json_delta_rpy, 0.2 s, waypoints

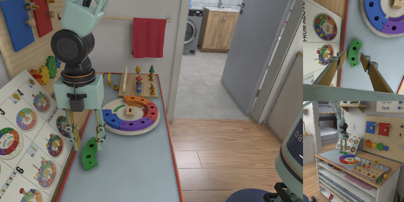R 831 -77 67, 0 0 -100, -100 0 0, 62. Base. Camera 669 435 557, -7 -85 -52, -100 5 6

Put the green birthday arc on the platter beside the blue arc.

{"arm": {"position": {"x": 0.0, "y": -0.1, "z": -6.0}, "rotation": {"roll": 0.0, "pitch": 0.0, "yaw": -0.1}}, "base": {"forward": -0.2, "left": 0.0, "turn_left": 0.0}}
